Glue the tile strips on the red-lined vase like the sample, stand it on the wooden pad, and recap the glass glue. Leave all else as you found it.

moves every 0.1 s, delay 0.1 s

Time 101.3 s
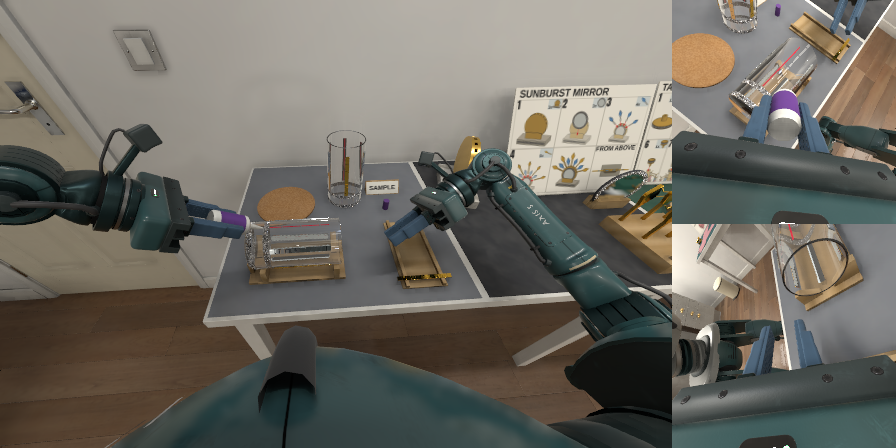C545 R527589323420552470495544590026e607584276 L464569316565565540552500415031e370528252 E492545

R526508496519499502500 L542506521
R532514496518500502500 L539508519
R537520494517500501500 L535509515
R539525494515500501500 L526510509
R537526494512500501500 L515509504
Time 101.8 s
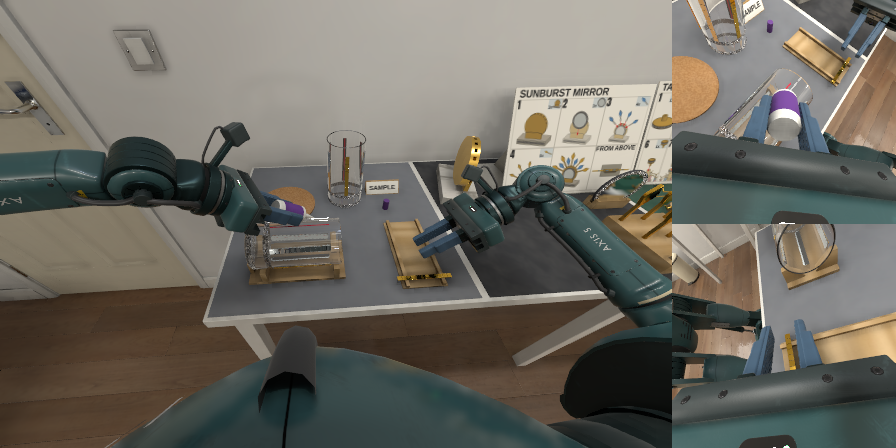C545 R544596320419557488494512599026e618581258 L485573326565565540552499415031e383527273 E492545

R530522495509500500500 L506506501
R520514496506499500500
R510507498
hold
R500500500500500499500 L500500500
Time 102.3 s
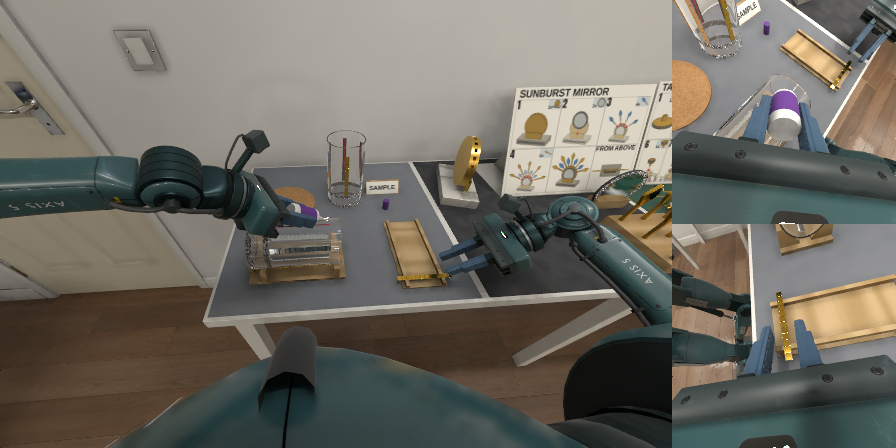C545 R556604318418557494493500600026e620581249 L487575326565564540553500415031e384528274 E492545

hold
hold
R500505500500500500496 L500504500
R500510499 L500507499e501499501
R500513498500500500496 L499508499e501502501
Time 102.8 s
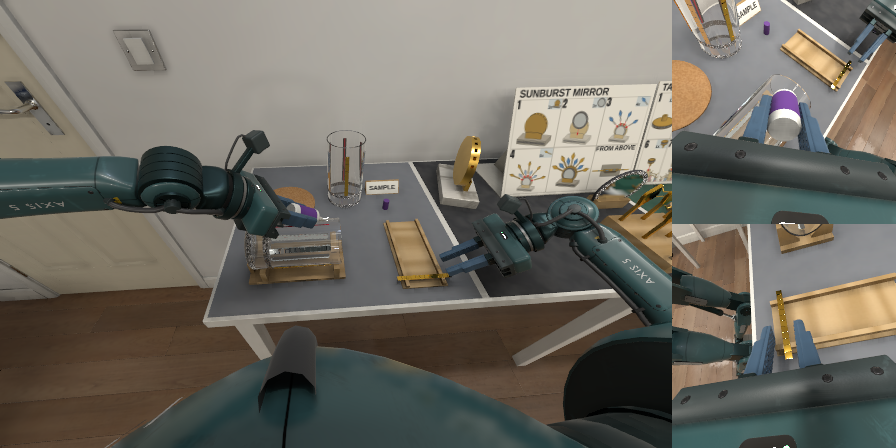C545 R556605318419558495493500600022e619581249 L487576326565564540553499415031e384528274 E492545

R500514498 L498507499e500503500
R500513499 L492505499
R500510500500499500496 L485504499
R500505500 L480503498
R500501500500500500496 L477502498
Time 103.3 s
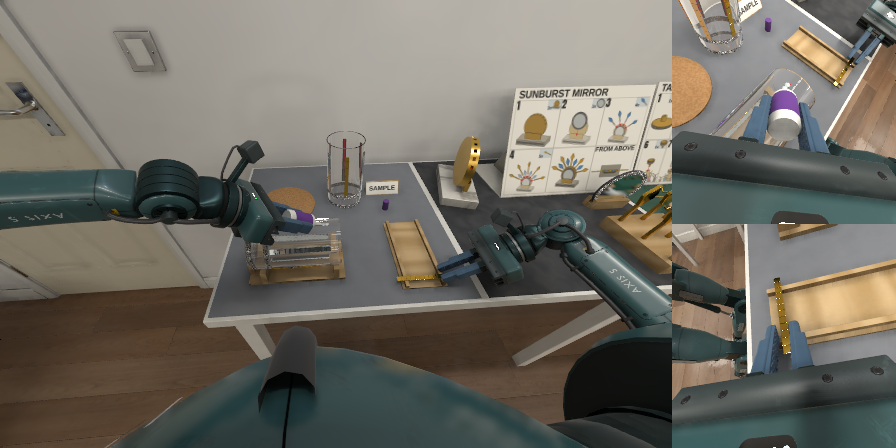C545 R556612317419558494492499600014e618583248 L484579326566563540552500415031e381529270 E492545

L475502498
R500501501500500500497 L475502498
L475502498
L476502498
L476502498e490501481
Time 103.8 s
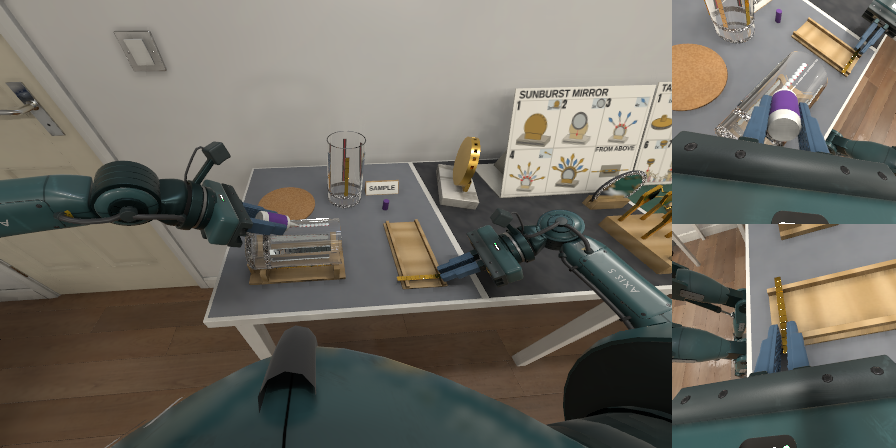C545 R556612317418557494492500600009e618583248 L471578325566563541553500415031e374531260 E492545

L476502498
L478502499
L481502499
L489498499
L496495499
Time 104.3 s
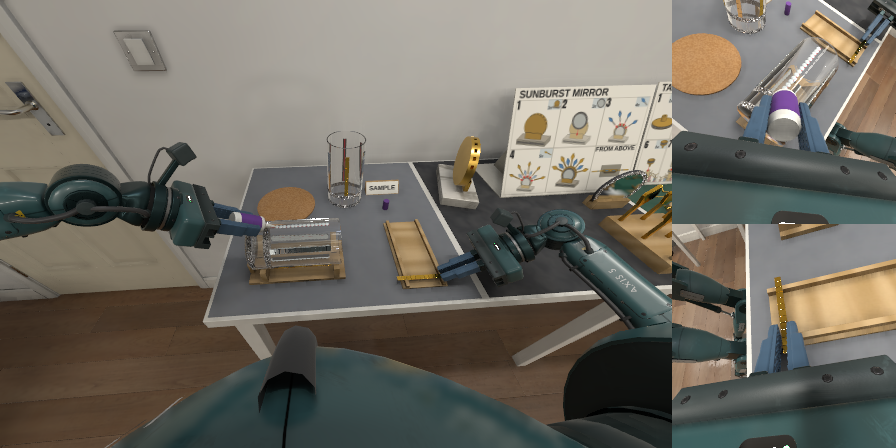C545 R556611317418557494492500600009e618583248 L460578325566563541553500415031e370532252 E492545

hold
L500498501
L500499501
hold
R500500500 L499499500
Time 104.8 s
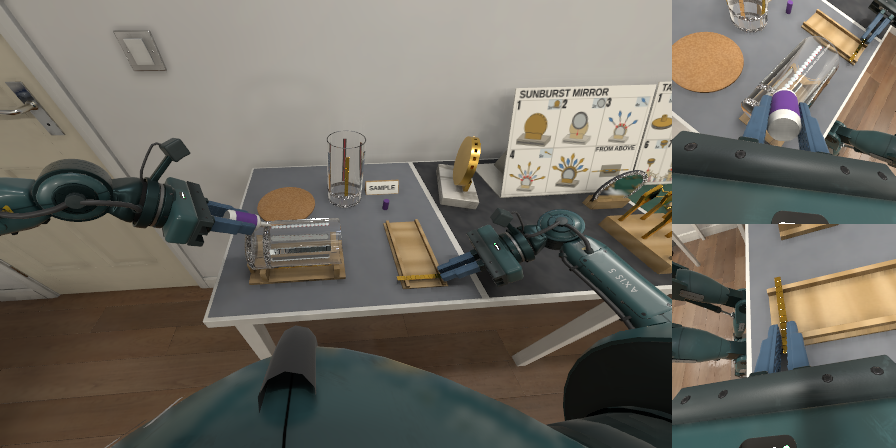C545 R556611317418557494492500600009e618583248 L460577324565564540553500415031e370532252 E492545

R500494500 L496494499
R498484500 L493489497
R489473502 L488486487
R479465504e499497515 L483485477
R471462506499500500500 L481485471
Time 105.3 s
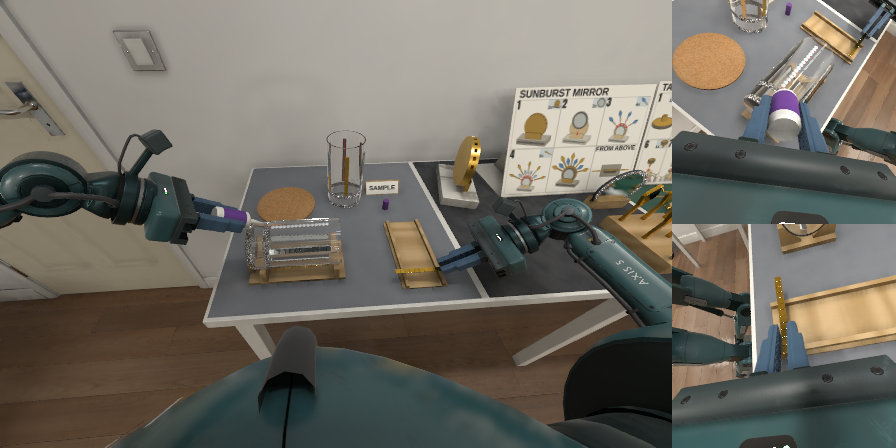C545 R551601318419558494492500600009e619581251 L455571319565564541553500415031e367532243 E492545

R467461507 L483486470
R464463507 L488490477
R462466508499500501500 L492494485
R458471510 L496497492
R455477511499501500500
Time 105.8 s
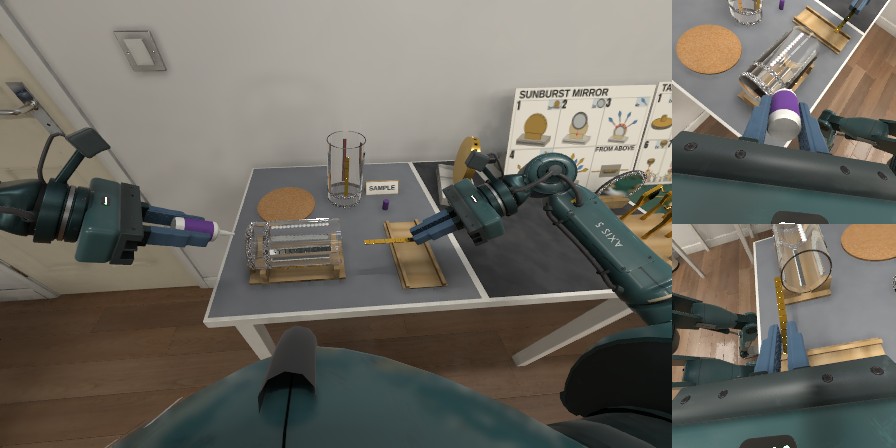C545 R531583323419558493492502600009e613581269 L449567309565564541553500415031e365535229 E492545

R452484511e469509538 L500500500
R450490512
R449496513500500501500
R449499514
R451503512
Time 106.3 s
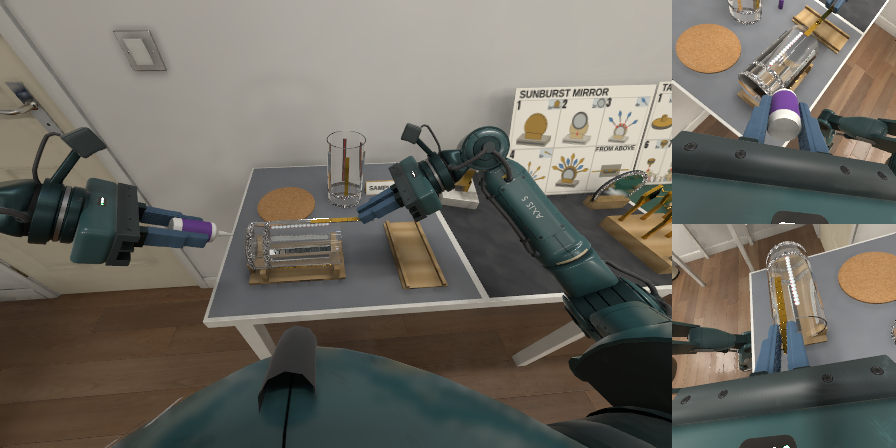C545 R505578329419558492492502600009e595584288 L449567309565565540553500415031e365535229 E492545

R455506509
R467508504
R479508501
R490506500
hold
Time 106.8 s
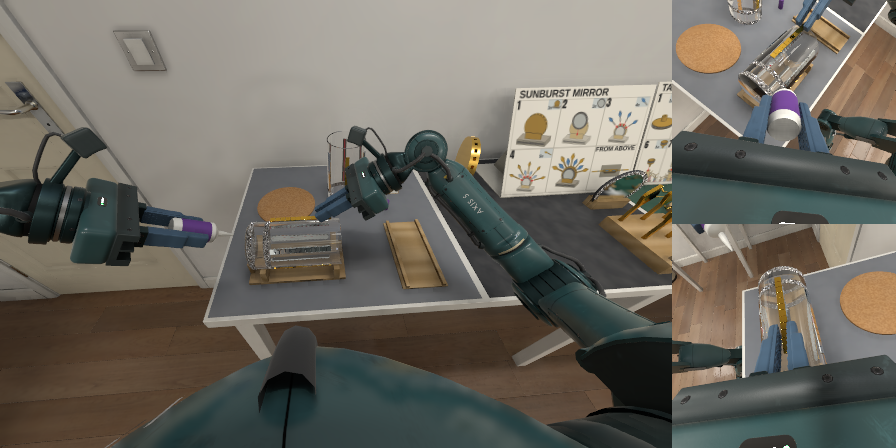C545 R489581331419558492492502600009e585586294 L449567309565564540553500415031e365535229 E492545

hold
hold
R500506500
R500512500500500499500
R500513500
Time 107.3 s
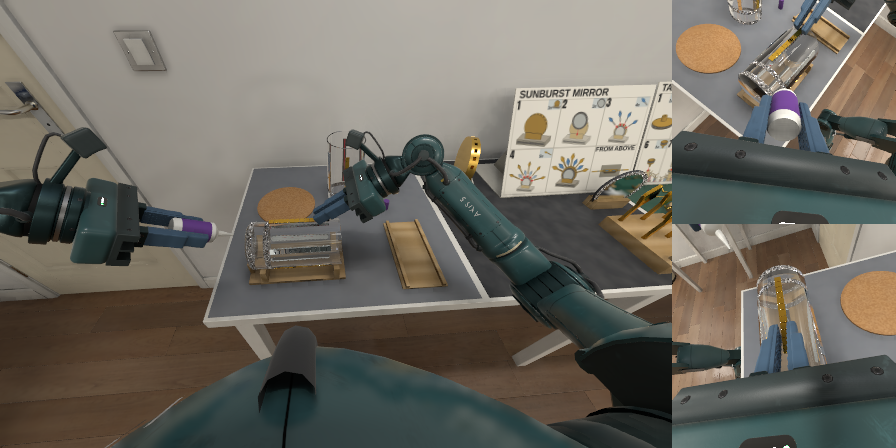C545 R489583331419558493492502600009e585587293 L449567309565564540553500415031e365535229 E492545

R500509499
hold
hold
hold
R500501500500499500511 L500500500500500499490
hold
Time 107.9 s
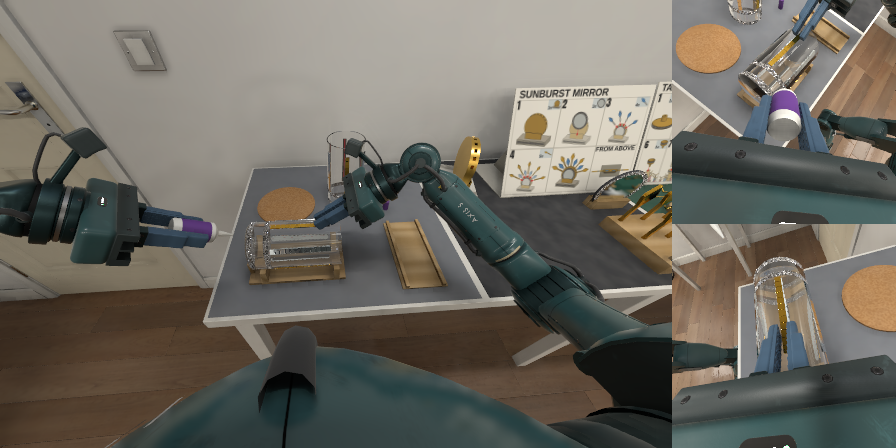C545 R489585331419558493492502600012e585588292 L449567309565564540553500415031e365535229 E492545

L500500500500500500500
hold
R502497500500501500500 L499498501499499499500
R505490500499501500500 L498496502498498496500
R508486502496504502512 L496492503497497492500
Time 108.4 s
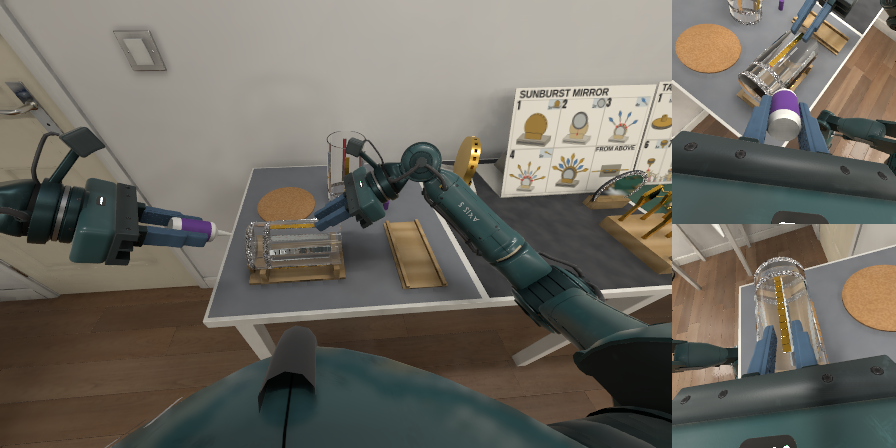C545 R490584331419558493493502600020e586587293 L448566309566563540554497416030e365535229 E492545

R511489503492508504500 L495488505496495488500
R512495503490511505500e509507487 L494486506495493486500
R512498504489513506500 L493485506494493485500
R511500505488514507500 L492483506493493483500
R511501505487514507500 L492483506493494483500
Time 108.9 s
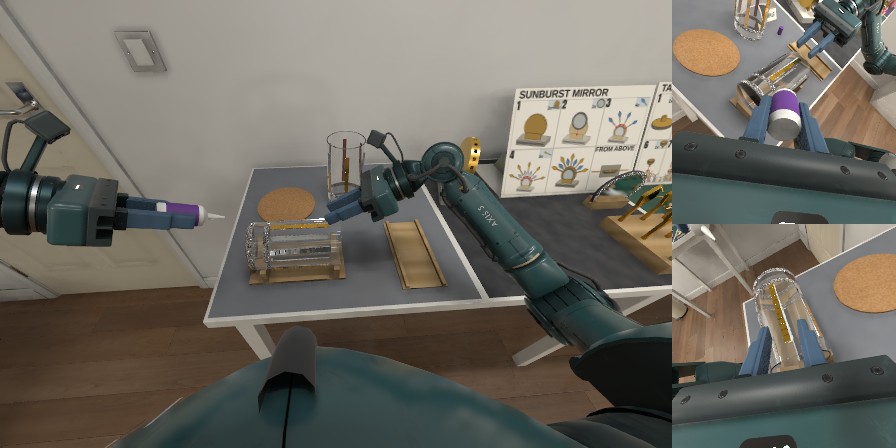C545 R496581333413549500512521597032e590590286 L445559312576549543559474424030e364537225 E492545

R511501504487513507500 L492483507493495483500
R511500504488513507500 L493483507492495483500
R511500505488513507500 L492483506492496483500
R510501504487513506500 L492483506492496483500
R510502504487513506500 L492483506492497483500
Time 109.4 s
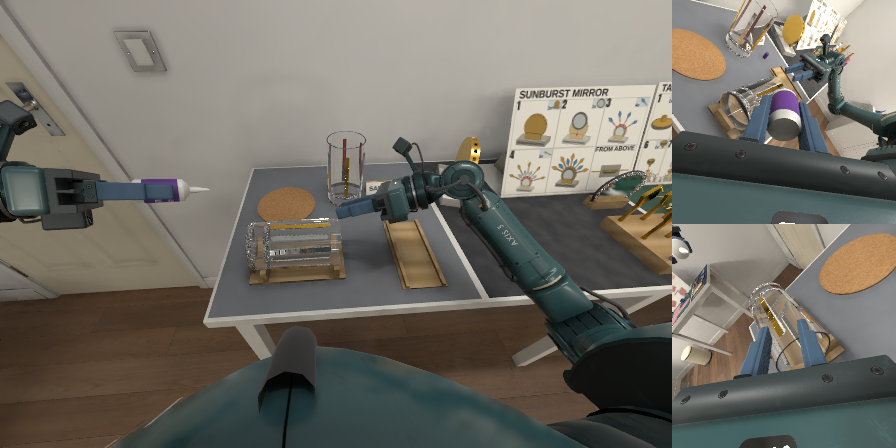C545 R502581336409539512530545584032e595593278 L441550315585530543553446435030e364537223 E492545

R509502504487513507500 L492483506491498483500
R508502504487512507500 L492483506491499484500
R507502504486511507500 L492483506491499484500
R506502503486511507500 L492484506491499484500
R505503502485511507500 L492484506491500484500
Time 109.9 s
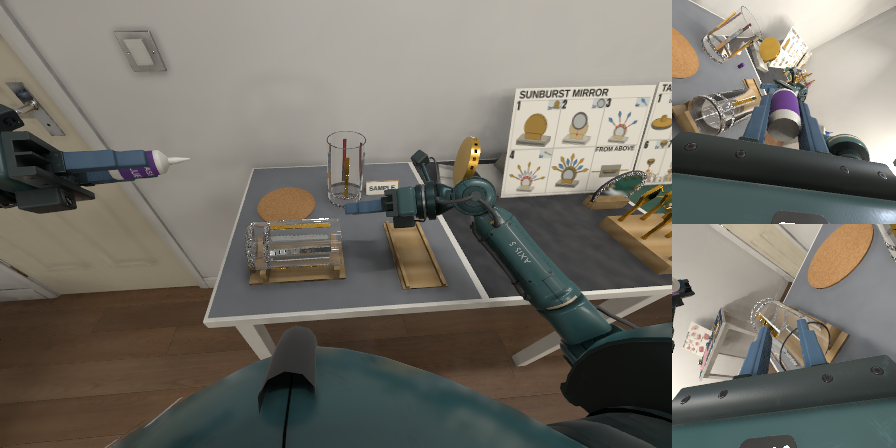C545 R506582338408532523540568561032e598596271 L437541318590511542534422447030e364538224 E492545

R504504502485511508500 L493486505493501486500
R504504503485510508500 L495490503495501490500
R502504502485509508500e496508490 L497495501487500490500
R501504502485509508500e495508491 L499498501471499485500
R500505501485509507500e496507491 L500499500459499481500
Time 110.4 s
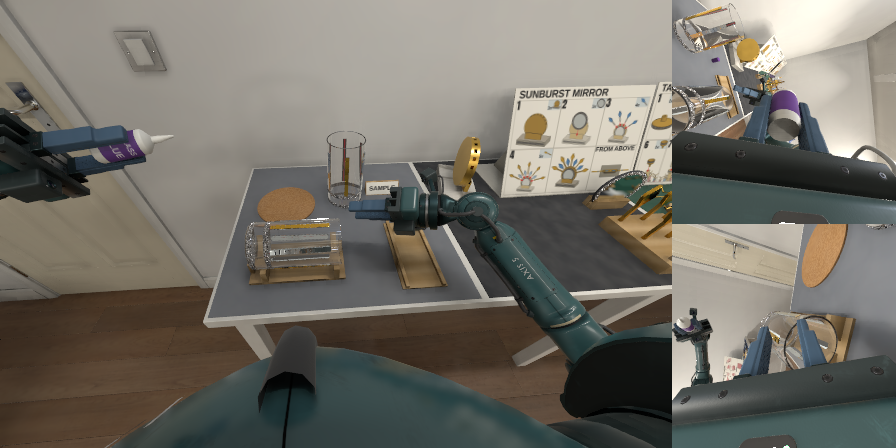C545 R508584339409527532537587532032e597599265 L434536320591500541513405471030e364538225 E492545

R500505501485509508500 L500500500455500480500
R499505501485508508500 L500500500455500479500
R499505501484508508500 L500500500454500479500
R499505501484508508500 L500500500455500479500
R499505501485508509500e497503495 L500500500455500479500e500496500
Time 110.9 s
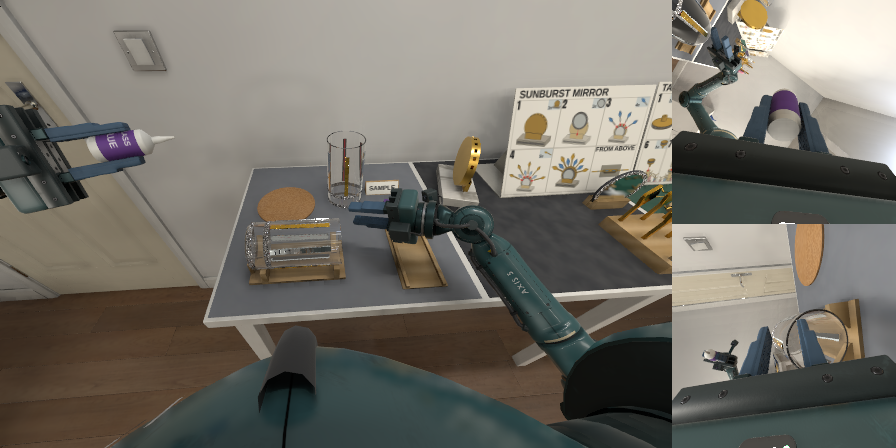C545 R507587339411524539526596500032e595602260 L434536320591500541477417551030e364537225 E492545

R499506501485508509500e492508491 L500500500454500479500
R500506501484508508500e489509490 L500499500455500480500
R499506500484508508500 L500501500454500479500
R499505501486508507500 L500500500455500479500
R499505501488506506500 L500500500455500479500
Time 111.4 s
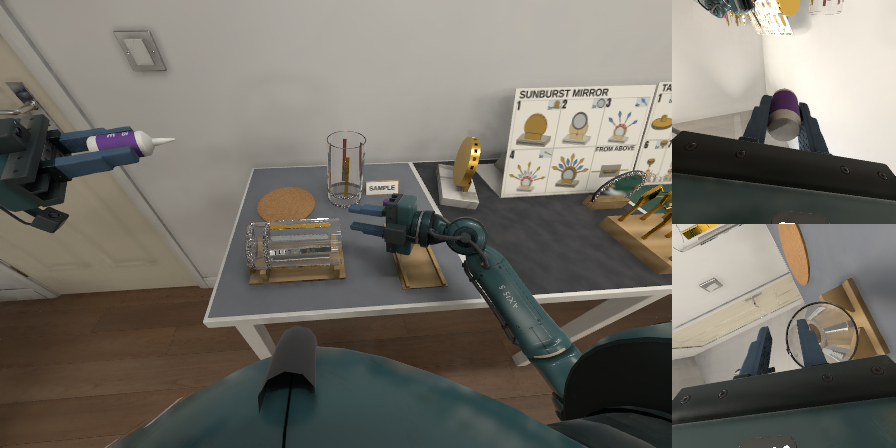C545 R507590340414523545509595469032e590606256 L434536320591500541459495591030e364536225 E492545

R500503500491504505500 L500500500455500480500
R500502500494503503500 L500500500464500484500
L500499500482500492500
hold
L500500500
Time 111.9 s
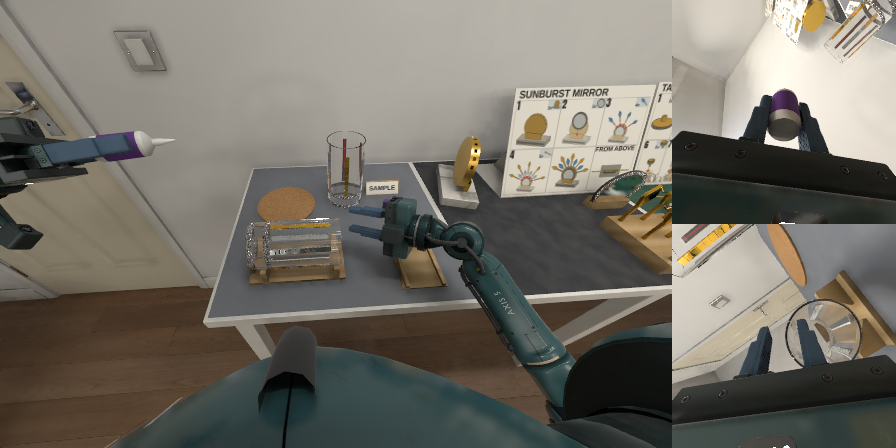C545 R507591340415523547503592460032e589607254 L434536320591500541464547581030e364536225 E492545

hold
R496500500
R488500499
R479500498
R471500497
R471500498
